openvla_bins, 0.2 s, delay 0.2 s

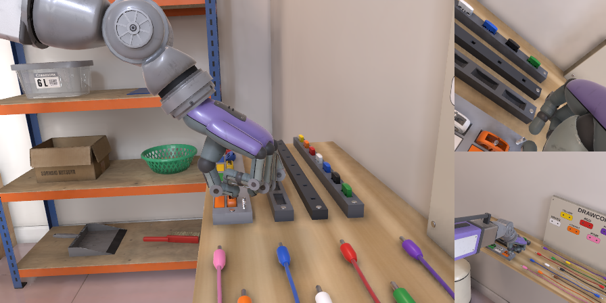R 21 62 445, 1 96 27, 100 1 -7, 0, tips 18 35 103, 19 59 103, 6 36 85, -9 31 77, -18 32 69. Base. Camera 212, -5 -96 -28

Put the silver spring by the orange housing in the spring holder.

128 129 129 128 128 128 0 128 129 128 128 127 127 128 128 128 128 128 128 128 128 128 128 128 128
